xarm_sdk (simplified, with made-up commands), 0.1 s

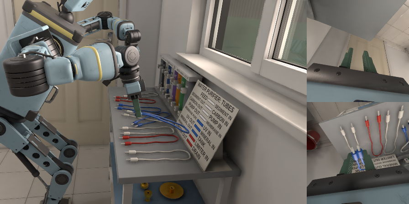R 417 -441 171, 26 -2 -97, 3 100 -1, 28. L 450 295 192, -9 48 -87, -98 -18 0, 28. Base. Camera 278 -1267 524, 21 91 -35, 98 -20 8
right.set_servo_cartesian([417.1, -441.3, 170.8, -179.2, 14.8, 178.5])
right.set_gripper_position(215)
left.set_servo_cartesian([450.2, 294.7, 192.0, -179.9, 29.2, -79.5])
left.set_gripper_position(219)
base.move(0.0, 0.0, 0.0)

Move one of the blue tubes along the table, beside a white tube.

right.set_servo_cartesian([416.9, -442.0, 170.9, -179.2, 14.9, 178.5])
right.set_gripper_position(1)
left.set_servo_cartesian([450.3, 294.1, 191.9, -179.9, 29.3, -79.5])
base.move(0.0, -6.7, 0.0)
